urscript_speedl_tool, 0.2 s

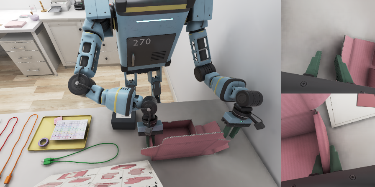R 54 670 273, 5 87 -50, -99 0 -10, 9. L 432 643 316, -11 94 -33, -99 -14 -7, 31. Base. Camera 693, 1 74 67, 100 -1 0

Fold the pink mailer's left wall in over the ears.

speedl(in_tool([0.000, 0.000, 0.000, 0.00, 0.00, 0.00]), a=5) # right
rq_move(255) # right
speedl(in_tool([0.025, 0.137, -0.039, -0.65, 0.33, 0.08]), a=5) # left
rq_move(176) # left
set_base([0.000, 0.000, 0.00])
